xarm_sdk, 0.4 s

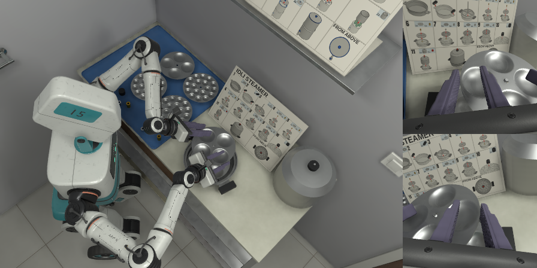R 576 -19 1052, 66 53 -54, 41 -85 -33, 39. L 510 116 1049, 81 21 -55, 43 -84 32, 39. Base. Camera 368 -603 2394, 8 46 -88, 100 -6 6
right.set_servo_cartesian([575.8, -18.8, 1052.1, -148.4, -50.7, 0.4])
right.set_gripper_position(258)
left.set_servo_cartesian([510.2, 116.2, 1049.4, 149.5, -50.7, 51.7])
left.set_gripper_position(257)
base.move(0.0, 0.0, 0.0)

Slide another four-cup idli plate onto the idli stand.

right.set_servo_cartesian([572.0, -10.5, 1050.5, -147.4, -50.4, 0.7])
right.set_gripper_position(252)
left.set_servo_cartesian([512.9, 111.7, 1049.7, 147.8, -50.4, 52.0])
left.set_gripper_position(250)
